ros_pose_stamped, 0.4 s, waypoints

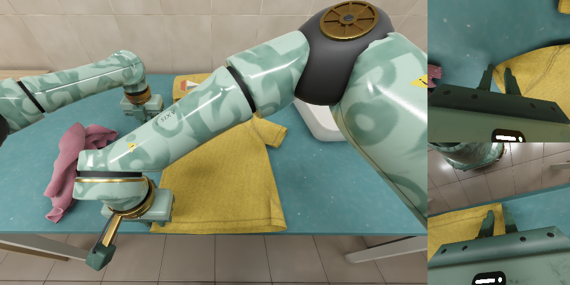R 341 133 14, 1 0 -100, 1 100 0, 21. L 646 213 14, 1 -1 -100, 0 -100 1, 25. Base. Head 0 49. Camera 225 0 417, 66 0 -75, 0 -100 0
right_pose: {position: {x: 0.3414, y: 0.1331, z: 0.0143}, orientation: {x: 0.006, y: 1.000, z: -0.001, w: 0.004}}
right_gripper: {position: 0.0208}
left_pose: {position: {x: 0.6462, y: 0.2130, z: 0.0140}, orientation: {x: 1.000, y: -0.001, z: 0.006, w: 0.005}}
left_gripper: {position: 0.0249}
base: {forward: 0.0000, left: 0.0000, turn_left: 0.000}
head: {pan: -0.001, tilt: 0.851}

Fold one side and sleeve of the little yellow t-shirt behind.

right_pose: {position: {x: 0.3415, y: 0.1278, z: 0.0119}, orientation: {x: 0.006, y: 1.000, z: -0.001, w: 0.003}}
right_gripper: {position: 0.0099}
left_pose: {position: {x: 0.6462, y: 0.2069, z: 0.0113}, orientation: {x: 1.000, y: -0.001, z: 0.006, w: 0.006}}
left_gripper: {position: 0.0117}
base: {forward: -0.0001, left: 0.0001, turn_left: 0.000}
head: {pan: -0.002, tilt: 0.851}
